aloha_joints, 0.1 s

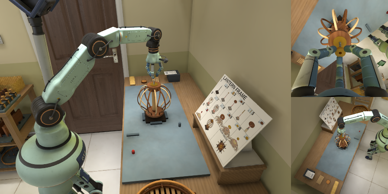R joints -32 38 55 -3 82 -162, 524 328 343, 0 0 -100, -97 -26 0, 24, tips 0 -17 146, 17 12 146, -19 11 146. Torso joints 307. Base. Camera 408 -765 851, 4 85 -52, 100 -8 -5
[-0.566, 0.669, 0.957, -0.047, 1.436, -2.829, 0.17, 0.000, -0.017, 0.146, 0.017, 0.012, 0.146, -0.019, 0.011, 0.146, 0.307, 0.000, 0.000, 0.000]

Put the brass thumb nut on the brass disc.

[-0.558, 0.682, 0.970, -0.036, 1.416, -2.838, 0.06, 0.000, -0.008, 0.142, 0.003, 0.006, 0.138, -0.002, 0.003, 0.138, 0.307, 0.000, 0.000, 0.000]
